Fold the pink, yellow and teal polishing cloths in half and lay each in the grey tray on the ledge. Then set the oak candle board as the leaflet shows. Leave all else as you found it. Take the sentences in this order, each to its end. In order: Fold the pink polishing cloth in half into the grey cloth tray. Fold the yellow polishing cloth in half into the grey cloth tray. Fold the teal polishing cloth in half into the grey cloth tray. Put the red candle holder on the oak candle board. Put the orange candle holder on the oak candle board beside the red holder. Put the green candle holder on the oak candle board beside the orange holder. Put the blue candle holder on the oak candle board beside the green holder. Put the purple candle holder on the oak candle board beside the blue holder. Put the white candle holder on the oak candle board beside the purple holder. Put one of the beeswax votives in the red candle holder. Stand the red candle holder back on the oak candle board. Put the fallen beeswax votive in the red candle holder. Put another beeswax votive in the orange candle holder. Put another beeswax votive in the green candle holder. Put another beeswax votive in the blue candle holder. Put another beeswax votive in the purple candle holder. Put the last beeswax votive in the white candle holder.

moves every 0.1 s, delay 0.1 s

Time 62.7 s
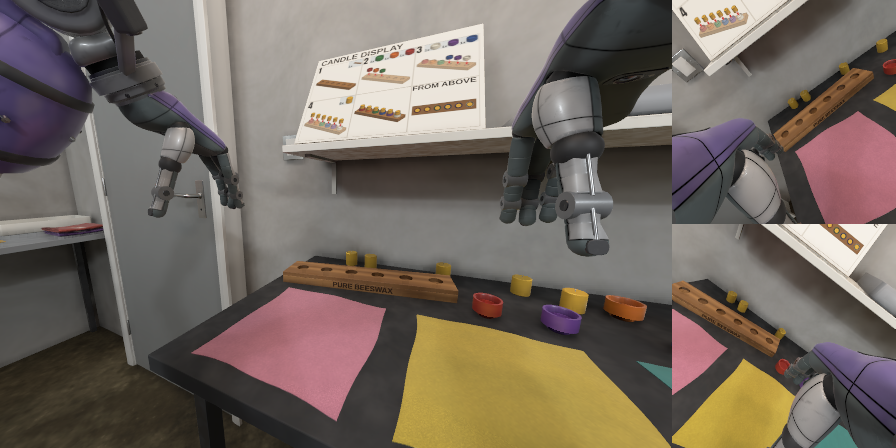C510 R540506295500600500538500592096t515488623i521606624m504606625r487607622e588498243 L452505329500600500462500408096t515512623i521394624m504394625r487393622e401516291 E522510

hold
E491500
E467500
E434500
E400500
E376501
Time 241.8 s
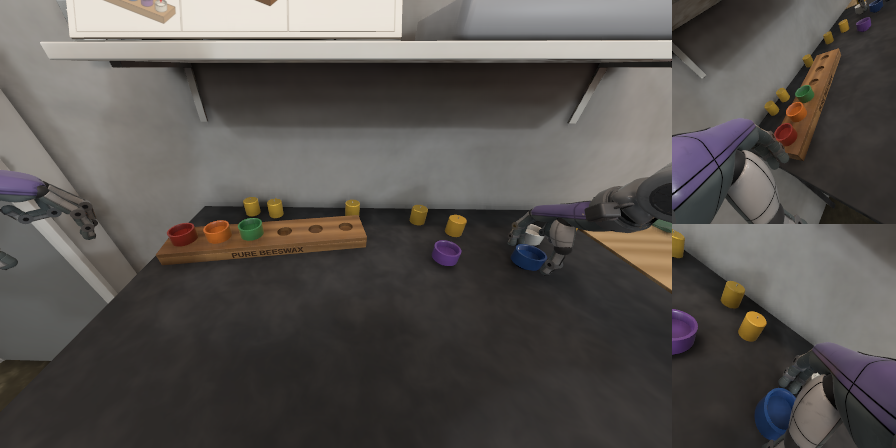C535 R595574333500600500501500600066t515506624i524587625m506588625r490540566e623530239 L393552314500600499442500418067t515494625i524413625m506412625r490460566e373529227 E500535

hold
hold
hold
Rt500505500i500495500m500495500
hold
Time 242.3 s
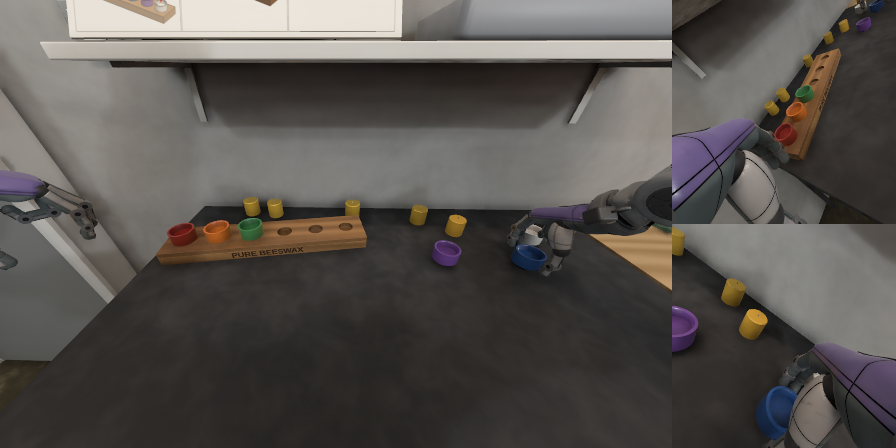C535 R595575333500600500501500600066t515506624i524587625m506588625r490540566e623530239 L393552314500600499442500418067t515494625i524413625m506412625r490460566e373529227 E500535

Ri500495500m500495500
Rt500504500i500495500m500495500
Rt500504500i500495500m500495500
Rt500504500i500495500m500495500
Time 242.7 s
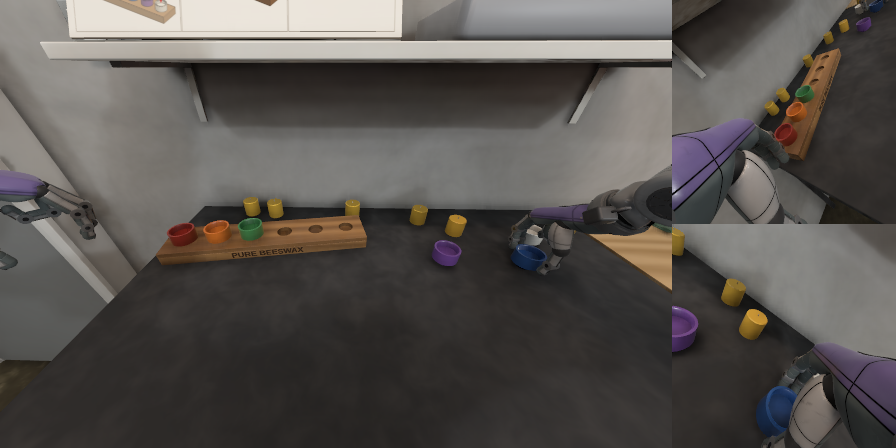C535 R595575333500600500501500600054t515512624i524580625m506581625r490540566e623530239 L393552314500600499442500418067t515494625i524413625m506412625r490460566e373529227 E500535

Rt500504500i500495500m500495500
Rt500504500i500495500m500495500
Rt500504500i500499500m500495500
Rt500499500m500495500
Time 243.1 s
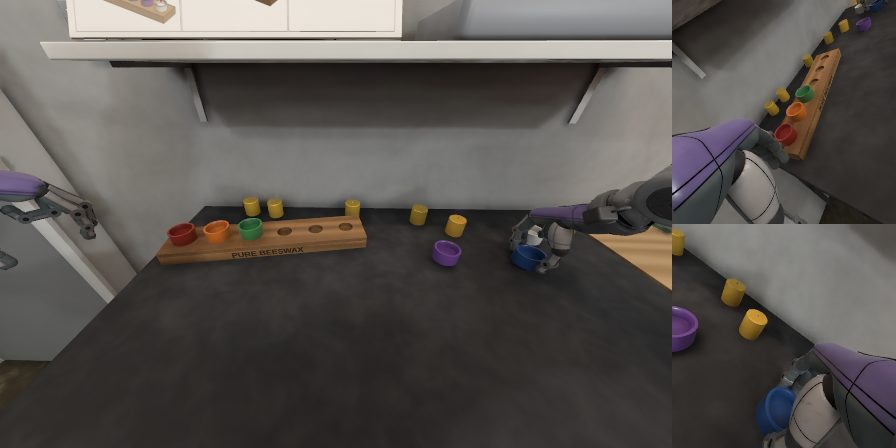C535 R595575333500600500501500600046t515515625i524576626m506575626r490540566e623530239 L393552314500600499442500418067t515494625i524413625m506412625r490460566e373529227 E500535

Rt501508499i499496499m500497499r500500499
Rt501516498i499491499m500494498r500500497
Rt502524495i499489498m500491497
Rm500491497r500500497
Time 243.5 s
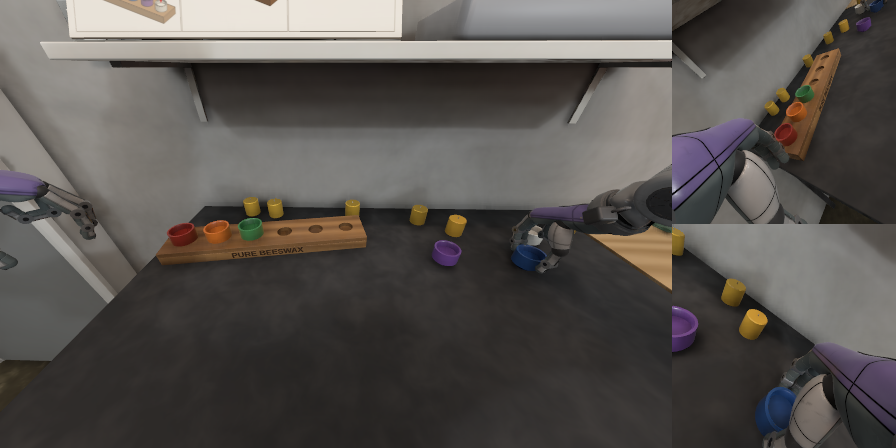C535 R595575333500600500501500600043t515516624i524575625m506574625r490540564e623530239 L393552314500600499442500418067t515494625i524413625m506412625r490460566e373529227 E500535

Rt502523495i499488498m500489497r500500497
Ri499487498
Rr500500497
hold
Rr500501497
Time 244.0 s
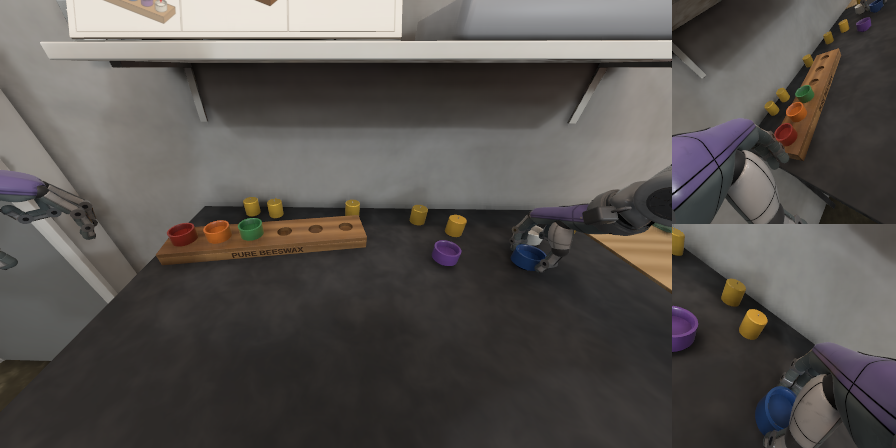C535 R595575333500600500501500600042t515517624i524575626m507574625r490540560e623530239 L393552314500600499442500418067t515494625i524413625m506412625r490460566e373529227 E500535

R500495500
R500486500
R498475501r500501498
R494465501500499500500
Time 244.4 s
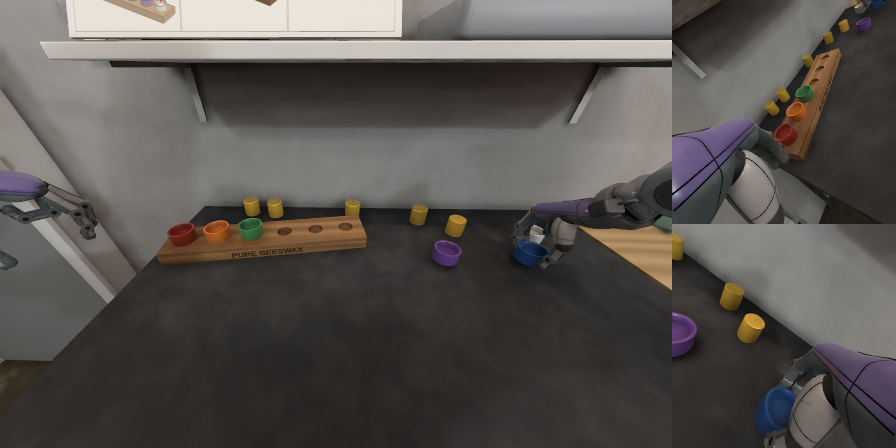C535 R595571333500600500501500600042t515517624i524575626m507574625r490541558e623530239 L393552314500600499442500418067t515494625i524413625m506412625r490460566e373529227 E500535

R484468503500498500500
R470481505500496500500r500501499
R460495507499495500500e493493522
R456499508500495500500e492492523
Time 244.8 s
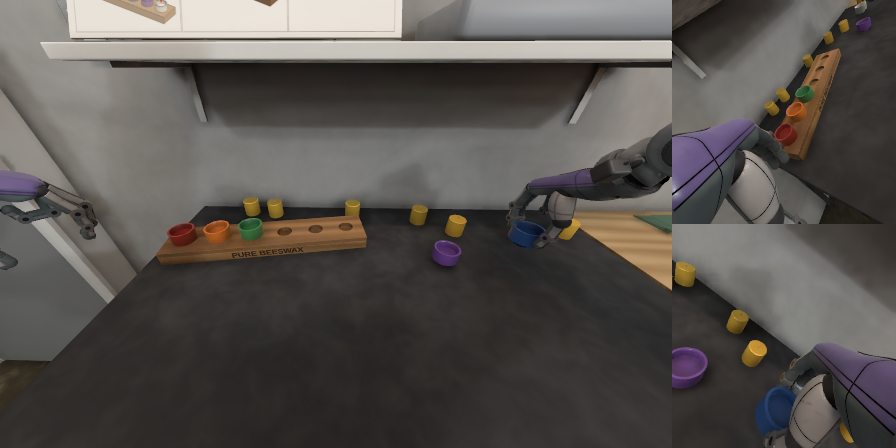C535 R586561335500600500497500600042t515517624i524575626m507574625r490542556e622527244 L393552314500600499442500418067t515494625i524413625m506412625r490460566e373529227 E500535

R455500508500495500500
R455501507500495500500
R456500507500495500500
R456501507500495500500
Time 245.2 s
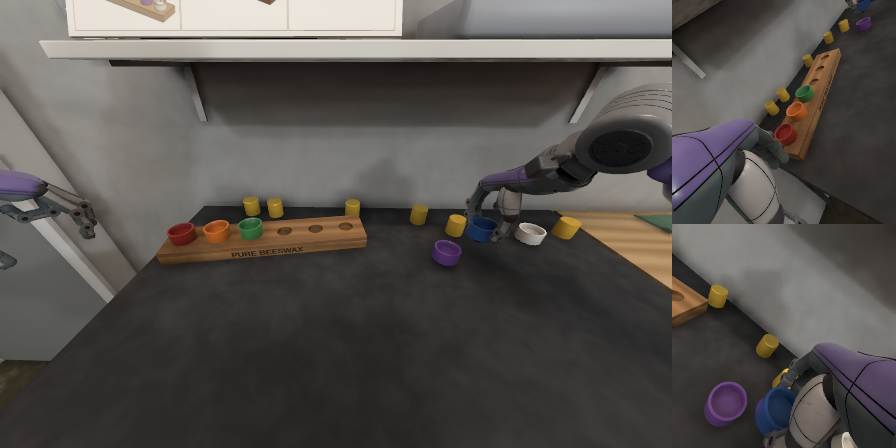C535 R565561338500600499488501599042t515517624i524575626m507574625r490543556e616524257 L393552314500600499442499418067t515494625i524413625m506412625r490460566e373529227 E500535

R455501507500494500500
R456501507501494501500e482495526
R456500507501495501500e479492526
R457500507500495500500
